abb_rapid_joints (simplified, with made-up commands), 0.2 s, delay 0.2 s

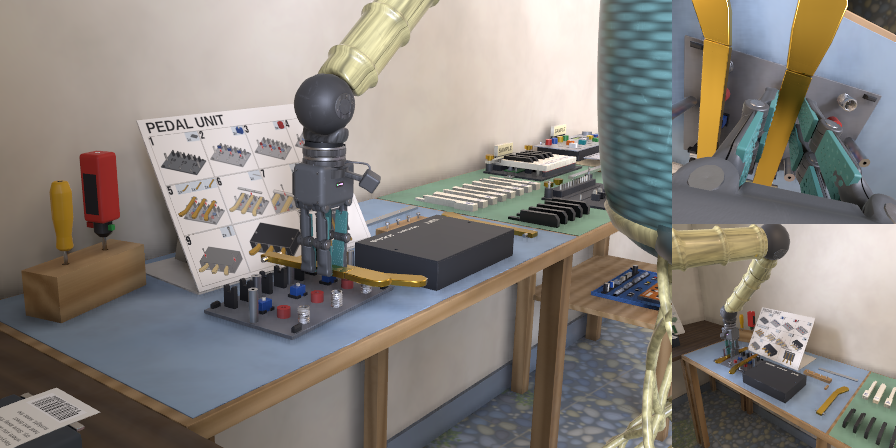R joints 101 22 47 110 -93 -49 82, 622 -30 79, 0 1 -100, -7 100 1, 24. Torso joints 803. Camera -124 826 432, 62 -74 -26, -76 -65 0
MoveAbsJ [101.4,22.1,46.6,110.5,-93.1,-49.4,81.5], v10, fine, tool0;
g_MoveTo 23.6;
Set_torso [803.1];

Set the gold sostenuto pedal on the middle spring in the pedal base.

MoveAbsJ [101.1,21.9,46.3,110.1,-93.1,-49.2,81.1], v10, fine, tool0;
g_MoveTo 14.4;
